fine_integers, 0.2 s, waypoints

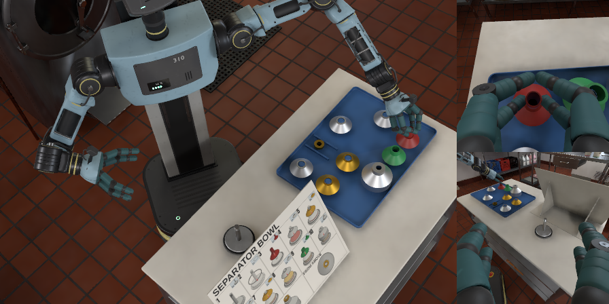R 411 -195 303, 33 87 -37, 94 -34 3, 112, tips 19 -66 131, 19 66 131, -19 66 131, -19 -66 131. L 428 694 68, 66 32 -68, 44 -90 0, 0, tips 19 11 128, 19 -5 126, -19 -16 130, -19 17 131. Base. Camera 1326 -87 1627, -55 10 -83, 31 94 -9
41105,-19531,30265,-17777,-12701,-12257,11170,1858,-6585,13116,1857,6570,13121,-1857,6570,13121,-1857,-6569,13122,42764,69394,6847,-26602,-6094,-11521,0,1859,1064,12779,1857,-505,12579,-1857,-1565,13018,-1857,1723,13052,0,0,0

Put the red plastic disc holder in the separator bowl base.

41103,-19522,30270,-17767,-12697,-12268,11170,1858,-6583,13117,1857,6567,13123,-1857,6567,13123,-1857,-6567,13123,42578,68174,9722,-26806,-5523,-11720,1411,1859,1564,12979,1857,-1205,12879,-1857,-965,12818,-1857,1023,12852,3,-9,1
